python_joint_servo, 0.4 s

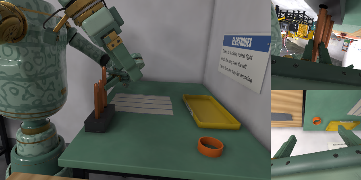R joints -28 85 53 121 115 -86 -143, 449 -413 1115, 55 17 -82, -29 96 1, 110. L joints 59 10 -63 84 139 -87 -45, 359 -122 987, -57 -74 -35, 79 -61 -1, 16. Torso joints 328. Base. Camera 457 -791 1184, 3 95 -30, 100 -2 3
right.servo_j([-0.489, 1.491, 0.933, 2.111, 2.000, -1.506, -2.500])
right.gripper.move(0.110)
left.servo_j([1.027, 0.177, -1.102, 1.468, 2.433, -1.517, -0.790])
left.gripper.move(0.016)
torso.move(0.328)
base.move(0.000, 0.000, 0.000)

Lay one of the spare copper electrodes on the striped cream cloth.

right.servo_j([-0.489, 1.488, 0.933, 2.111, 2.000, -1.507, -2.503])
left.servo_j([1.214, 0.276, -1.139, 1.510, 2.446, -1.594, -0.590])
left.gripper.move(0.001)
